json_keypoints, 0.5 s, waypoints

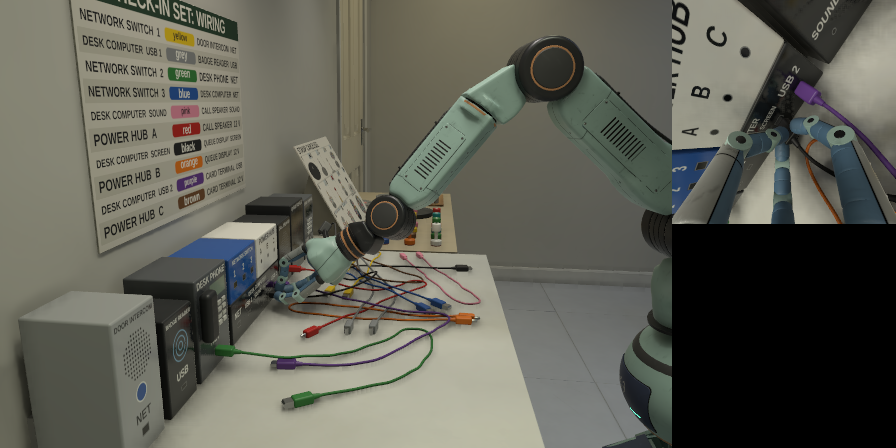R 680 68 37, 82 -2 -57, -57 0 -82, 8, tips 0 -2 143, 17 7 146, -14 6 146. Base. Camera 394 1000 381, 18 -96 -22, -98 -19 -1
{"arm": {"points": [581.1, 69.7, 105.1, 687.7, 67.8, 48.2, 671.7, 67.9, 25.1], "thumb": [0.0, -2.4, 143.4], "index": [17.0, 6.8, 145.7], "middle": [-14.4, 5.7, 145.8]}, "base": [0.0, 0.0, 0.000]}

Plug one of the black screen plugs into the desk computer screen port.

{"arm": {"points": [588.1, 69.6, 105.6, 695.1, 67.7, 49.3, 678.4, 67.8, 25.2], "thumb": [0.0, 11.6, 134.3], "index": [-10.1, -6.3, 128.7], "middle": [12.9, -7.6, 127.6]}, "base": [0.0, 0.1, 0.000]}
